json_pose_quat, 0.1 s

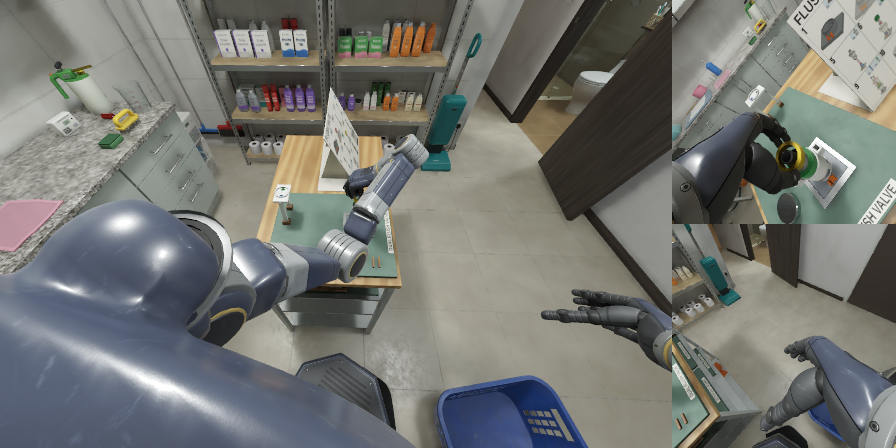R 436 -262 300, 17 57 -80, 79 -57 -23, 96, tips 15 -12 123, 21 106 124, 4 106 125, -13 107 122, -28 104 102. L 586 241 183, -1 0 -100, 16 -99 0, 42, tips 16 -16 124, 24 -73 125, 6 -73 125, -10 -43 56, -22 -42 51. Head 32 53. Camera 103 32 728, 50 32 -80, 53 -85 -1
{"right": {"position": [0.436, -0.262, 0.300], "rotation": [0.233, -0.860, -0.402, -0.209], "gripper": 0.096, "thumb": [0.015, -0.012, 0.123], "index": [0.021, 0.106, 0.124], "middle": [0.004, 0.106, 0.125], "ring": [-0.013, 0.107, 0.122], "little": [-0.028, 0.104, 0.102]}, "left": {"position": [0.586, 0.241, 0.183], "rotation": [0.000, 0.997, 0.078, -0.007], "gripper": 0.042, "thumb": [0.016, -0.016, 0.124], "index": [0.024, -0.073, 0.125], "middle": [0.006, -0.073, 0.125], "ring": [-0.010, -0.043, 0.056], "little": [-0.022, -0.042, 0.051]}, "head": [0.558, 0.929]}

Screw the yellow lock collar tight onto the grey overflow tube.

{"left": {"position": [0.586, 0.241, 0.179], "gripper": 0.027, "thumb": [0.018, -0.040, 0.119], "index": [0.022, -0.060, 0.122], "middle": [0.006, -0.061, 0.121], "little": [-0.021, -0.041, 0.051]}}
